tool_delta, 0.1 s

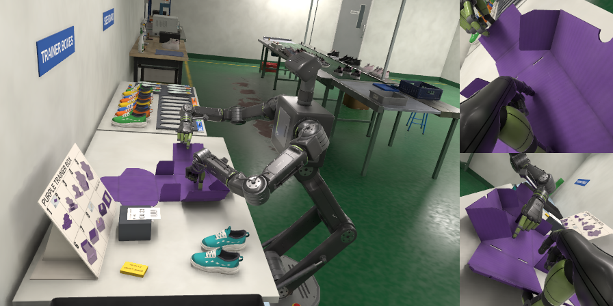R -126 743 1763, 4 92 -38, 9 -39 -92, 44, tips 14 5 116, 15 84 116, 6 43 74, -10 40 66, -21 39 60. L -53 825 1533, -1 100 2, 27 2 -96, 71, tips 15 13 122, 15 -101 125, 6 -43 74, -10 -41 66, -21 -39 60. Base. Camera 839, 5 39 92, 99 -12 0

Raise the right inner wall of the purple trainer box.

R503528487498501499499t500501501i500500501m500500500r500500500l501500500 L505505520500502500485t504495501i502509502m500500500r500500500l500500499
